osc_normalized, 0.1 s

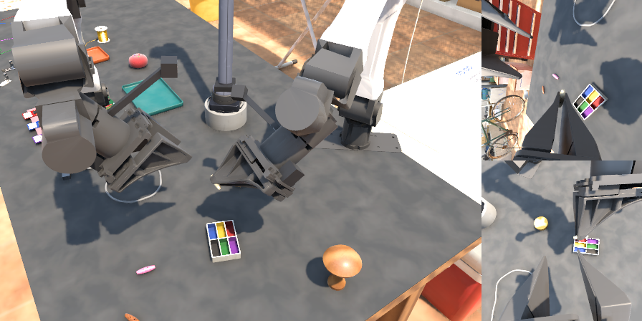R 328 -34 171, -27 55 -79, 84 53 8, 46. L 338 27 121, 32 -69 -65, -43 50 -75, 7. Camera 820 103 575, -76 -6 -65, -8 100 0

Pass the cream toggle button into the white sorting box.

[0.005, 0.018, -0.019, 0.038, 0.062, -0.068, -0.23, -0.043, -0.026, 0.003, -0.050, -0.077, -0.065, 1.00]
